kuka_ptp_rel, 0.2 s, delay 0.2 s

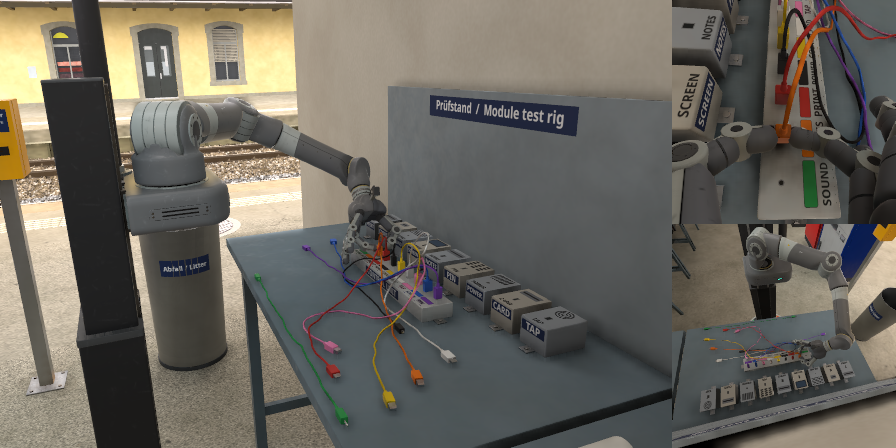R joints -62 89 -59 71 -129 -85 44, 603 124 54, -7 -74 -67, -100 7 3, 9, tips 0 -18 156, 30 95 176, 0 14 160, -30 94 177. Torso joints 908. Base. Camera -35 -1163 554, 35 89 -28, 93 -38 -3

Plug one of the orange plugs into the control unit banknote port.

PTP_REL {A1 -0.03, A2 -0.04, A3 0.00, A4 -0.04, A5 0.02, A6 -0.11, A7 0.08}
GRIP(15.1)
SET_thumb({thumb_x 0.0, thumb_y -2.9, thumb_z 0.2})
SET_middle({middle_x 0.0, middle_y 3.3, middle_z 0.5})
